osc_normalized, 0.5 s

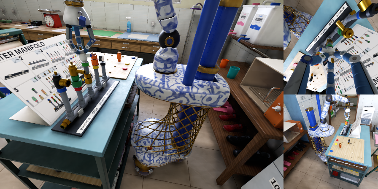R 415 258 1063, 4 1 -100, 98 20 4, 16, tips 0 -13 145, 16 10 146, -14 8 146. Base. Camera 99 754 1235, 9 -81 -58, -99 -16 6

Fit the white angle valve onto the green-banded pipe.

[0.001, 0.003, -0.079, 0.000, 0.000, 0.000, 0.82, 0.000, -0.020, 0.019, 0.021, 0.010, 0.023, -0.016, 0.009, 0.023, 0.000, 0.000, 0.000]
